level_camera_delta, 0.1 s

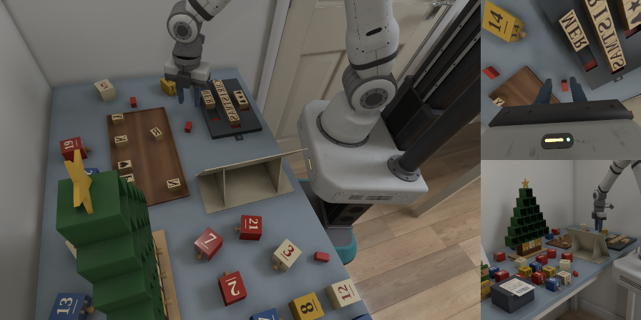R -88 525 602, 0 100 0, 99 0 -17, 36. Base. Camera 601, 9 79 60, 99 -11 0

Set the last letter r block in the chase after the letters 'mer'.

R455507454500546500503 B500500500
